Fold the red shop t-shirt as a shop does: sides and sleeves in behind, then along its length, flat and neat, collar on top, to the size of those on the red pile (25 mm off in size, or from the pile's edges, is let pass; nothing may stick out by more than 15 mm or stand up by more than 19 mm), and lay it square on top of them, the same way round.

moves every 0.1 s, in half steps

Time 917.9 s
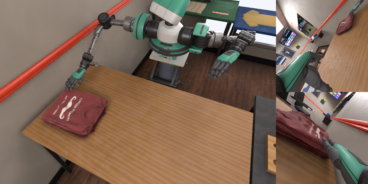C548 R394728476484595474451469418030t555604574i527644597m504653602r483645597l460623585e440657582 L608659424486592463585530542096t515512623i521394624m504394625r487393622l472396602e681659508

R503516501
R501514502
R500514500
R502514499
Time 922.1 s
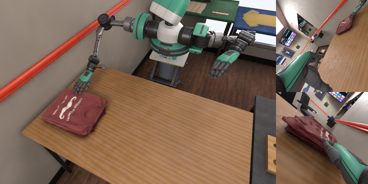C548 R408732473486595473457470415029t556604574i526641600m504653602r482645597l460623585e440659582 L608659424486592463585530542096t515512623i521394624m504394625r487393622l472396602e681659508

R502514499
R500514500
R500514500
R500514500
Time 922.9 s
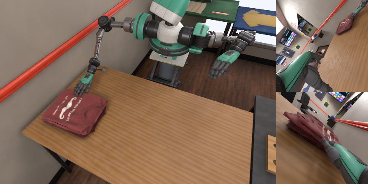C548 R408736472486595473457469415030t556604574i526643598m504654601r483645597l460623585e440662581 L608659424485592463585530542096t515512623i521394624m504394625r487393622l472396602e681659508

Ri501503495
Ri501503494
Ri501503494
Ri501504493r500499501
Ri501504492
R501496502i501504492m501499501
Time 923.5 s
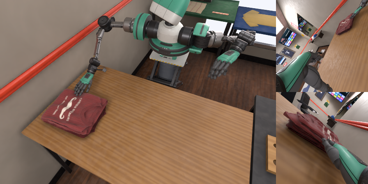C548 R408737472486595473457469415032t556604574i527647593m504654601r483645597l460623585e440662581 L608659424486592463585530542096t515512623i521394624m504394625r487393622l472396602e681659508

R501480502i500501499
R500464500i500498502m501499502r499499502
R499458498i499498503m500500501r499499501
R502462499i499498503
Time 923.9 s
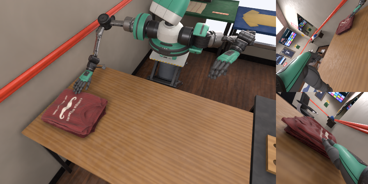C548 R408730472486595473457470415031t556604574i527646594m505654602r482644599l460623585e440658582 L608659424486592463585530542096t515512623i521394624m504394625r487393622l472396602e681659508

R511476498500498500500i499498503m499501499r500502498
R522488493i500498502m500502497r500503497
R537496487500496500500
R548498485r500502497
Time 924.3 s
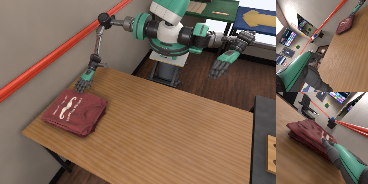C548 R413727471487595473458470414029t556604574i526641600m505653603r482645598l460623585e440657582 L608659424486592463585530542096t515512623i521394624m504394625r487393622l472396602e681659508

R552498485500496500500i500499500m500501498
R546498486500496500500i500499500r501500500
R528498491i500503496m500501498
Rr500499501
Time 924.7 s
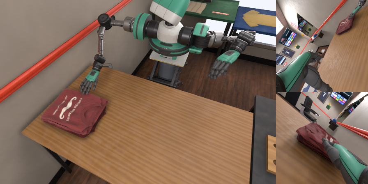C548 R421727468487595473460470414027t556604574i526639602m505651605r483646597l460623585e440658582 L608659424486592463585530542096t515512623i521394624m504394625r487393622l472396602e681659508

hold
hold
R500506500
R500512500
R500516500
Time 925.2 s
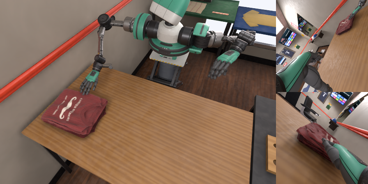C548 R421728468487595473460470414027t556604574i526640601m505651606r482645597l460623585e440659582 L608659424486592463585530542096t515512623i521394624m504394625r487393622l472396602e681659508

R500516500
R500516500
R502514499
R502514499
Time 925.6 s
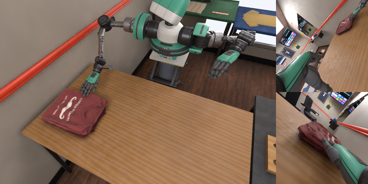C548 R421732468487595473460470414027t556604574i526640601m505651606r482645597l460623585e440661581 L608659424486592463585530542096t515512623i521394624m504394625r487393622l472396602e681659508

R500516500
R500516500
R500514500
R500514500i500499500
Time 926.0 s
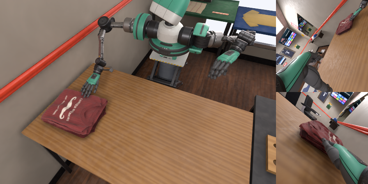C548 R421735468487595473460470414027t556604574i526641601m505651606r482645597l460623585e440663580 L608659424486592463585530542096t515512623i521394624m504394625r487393622l472396602e681659508

R500514500i501503496m500503495
R501510502i501504494m500504495
R500504500502500499500i501505493m499504494
R500502500i501504494m499504494
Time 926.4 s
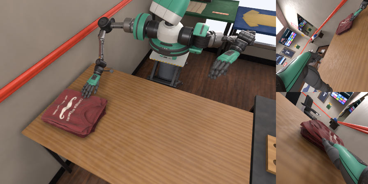C548 R421737468487595472460470414029t556604574i526642599m505653603r482645597l460623585e440664580 L608659424486592463585530542096t515512623i521394624m504394625r487393622l472396602e681659508

Ri501501497m499503494
Ri501501496m500503494
Ri501503493m500503493
Ri501503493m500502496
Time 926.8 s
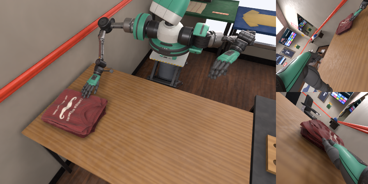C548 R421737468487595473460470414031t556604574i527644595m504655598r482645597l460623585e440664580 L608659424486592463585530542096t515512623i521394624m504394625r487393622l472396602e681659508

Ri501502496m500499502
Ri500502499m500497505r500499501
R500492500
R500476500i499500502r501499501
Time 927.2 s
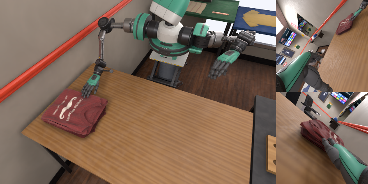C548 R421736468487595473460470413032t556604574i527647591m504654600r482645597l460623585e440664580 L608659424486592463585530542096t515512623i521394624m504394625r487393622l472396602e681659508

R500460500i499497504m500499502
R500452500i500496505
R500456500
R499466498i500499502r499500500
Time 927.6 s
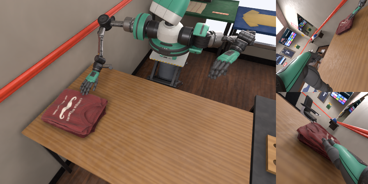C548 R421728468487595473460470413030t556604574i527644596m504653602r483644598l460623585e440659581 L608659424486592463585530542096t515512623i521394624m504394625r487393622l472396602e681659508

R494474492
R490480481
R481484467500502500500
R473486456500504500500
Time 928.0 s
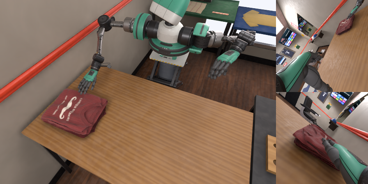C548 R419723464487596473460470413030t556604574i527643597m504653602r482644598l460623585e439662580 L608659424486592463585530542096t515512623i521394624m504394625r487393622l472396602e681659508

R466488441498506501500e493558457
R460490433498506501500
R459490427498506501500
R459496427500506500500
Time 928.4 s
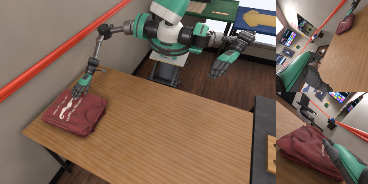C548 R411721451487595473456470415030t556604574i527643597m504653602r482644598l460623585e438674569 L608659424486592463585530542096t515512623i521394624m504394625r487393622l472396602e682659508

R460498428500506500500
R463500436
R466502441499506503500
R466504446499506503500
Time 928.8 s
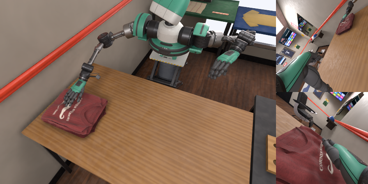C548 R403721437486596474453471417030t556604574i527643597m504653602r482644598l460623585e440683553 L608659424486592463585530542096t515512623i521394624m504394625r487393622l472396602e682659508

R469506446
R469510449498504501500
R471512452498506501500
R472514454
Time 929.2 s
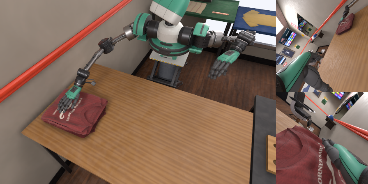C548 R397722426486595474451470418030t556604574i527643597m504653602r482644598l460623585e443685539 L608659424486592463585530542096t515512623i521394624m504394625r487393622l472396602e682659508

R474514457499504503500
R476514461499504503500
R480514466
R483512471500504500500
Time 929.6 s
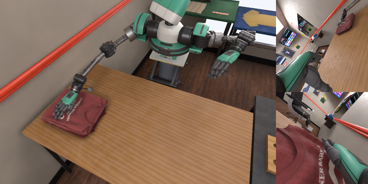C548 R392725417484595474449470419030t556604574i527643597m504653602r482644598l460623585e447685526 L608659424486592463585530542096t515512623i521394624m504394625r487393622l472396602e682659508

R487510477
R492504488
hold
hold
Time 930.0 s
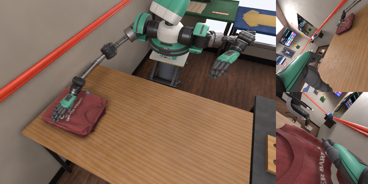C548 R390726414484595474448470420030t556604574i527643597m504653602r482644598l460623585e450684521 L608659423486592463585530542096t515512623i521394624m504394625r487393622l472396602e682659508

hold
hold
R500506500
R500514500
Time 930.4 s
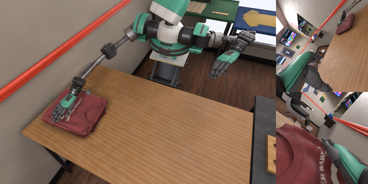C548 R390727414484595474448470420030t556604574i527643597m504653602r482644598l460623585e450684521 L608659424486592463585530542096t515512623i521394624m504394625r487393622l472396602e682659508

R502518499
R501516497
R499516498
R500516500
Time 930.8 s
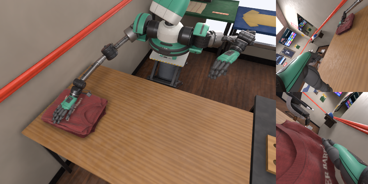C548 R390731414484595474448470420030t556604574i527643597m504653602r482644598l460623585e451685519 L608659424486592463585530542096t515512623i521394624m504394625r487393622l472396602e682659508

R502516499
R502516499
R502516499
R500516500
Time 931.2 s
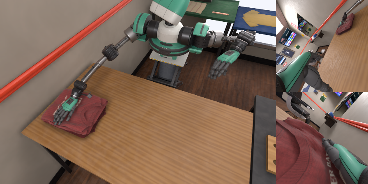C548 R390734413484595474448470420030t556604574i527643597m504653602r482644598l460623585e452686518 L608659424486592463585530542096t515512623i521394624m504394625r487393622l472396602e682659508

R500516500
R502516499
R500512500r501500500
R500506500
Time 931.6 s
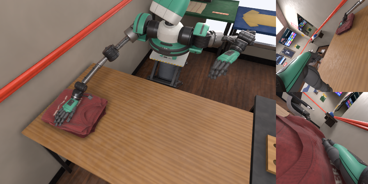C548 R390737413484595474448469420030t555604574i527644597m504654602r482645597l460623585e453686517 L608659424486592463585530542096t515512623i521394624m504394625r487393622l472396602e682659508

hold
hold
hold
R500482500m500499500
R500462500r500499501
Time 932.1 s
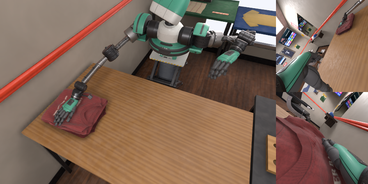C548 R391735413484595474448469420030t555604574i527644597m504653602r483645597l460623585e453686517 L608659423486592463585530542096t515512623i521394624m504394625r487393622l472396602e682659508

R500450500
R502454499m500501500
R508468497500498500500
R520486494500496500500
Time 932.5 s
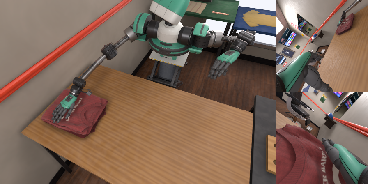C548 R392727413484595474449470420030t555604574i527644597m504654602r483644598l460623585e450684520 L608659424486592463585530542096t515512623i521394624m504394625r487393622l472396602e682659508

R538496492500492500500m500499500e489504517
R551498490501488502500
R556498490501488502500
R553498489500490500500
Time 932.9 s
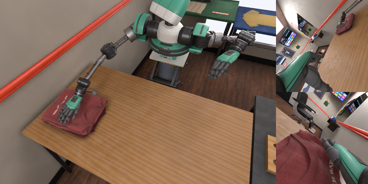C548 R402727411485595474455470416030t555604574i527644597m504653602r483644598l460623585e449686523 L608659424486592463585530542096t515512623i521394624m504394625r487393622l472396602e681659508

R532498493
R512500497499496498500
hold
hold
